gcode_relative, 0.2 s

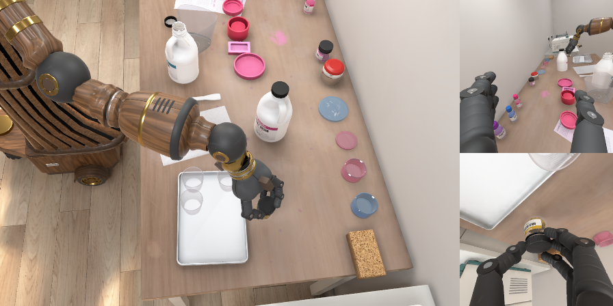R 641 -689 856, 39 -26 -88, 64 77 5, 36, tips 0 -24 144, 23 21 146, 0 30 147, -23 14 144. L 715 192 1020, 34 -93 -12, -92 -30 -27, 126, tips 0 76 145, 23 -74 147, 0 -74 147, -23 -74 147. Camera 492 -967 1677, 9 46 -89, 99 -12 4

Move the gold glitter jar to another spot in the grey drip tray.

T1 G91 G1 X-29.2 Y-12.1 Z9.3 A-0.1 B0.0 C-5.6 S20.8
T2 G91 G1 X2.6 Y-3.1 Z-0.5 A0.0 B0.0 C-0.3 S126.1
